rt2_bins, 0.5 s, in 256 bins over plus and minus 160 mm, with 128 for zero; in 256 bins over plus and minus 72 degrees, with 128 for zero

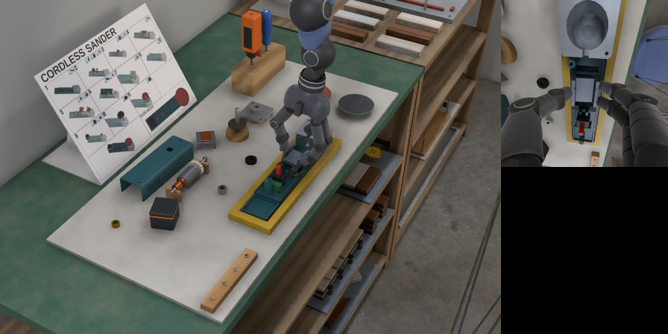R 601 -212 81, 14 6 -99, -93 34 -11, 42, tips 0 -32 176, 15 32 178, -15 32 178. Base. Camera 438 1167 1158, 15 -76 -63, -98 -19 0

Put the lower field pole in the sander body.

0 127 127 123 128 128 128 209 128 128 128 128 128 128 128 128 128 128 128 128
